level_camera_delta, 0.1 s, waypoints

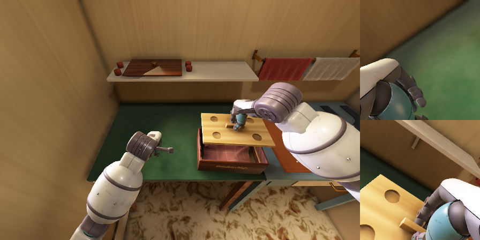R 247 454 413, 1 100 2, 6 -2 100, 8, tips 22 46 152, 30 74 154, 6 75 154. L -118 632 393, 0 100 1, 5 1 -100, 17, tips 21 -39 153, 30 -76 154, 6 -77 154. Base. Head 0 46. Camera 682, 0 72 70, 100 0 0

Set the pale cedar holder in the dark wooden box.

R499547487500493500492t503522491i500485494m500492497 L500500501502500500501t500500500i500500500m500500500 B501500500 E499500
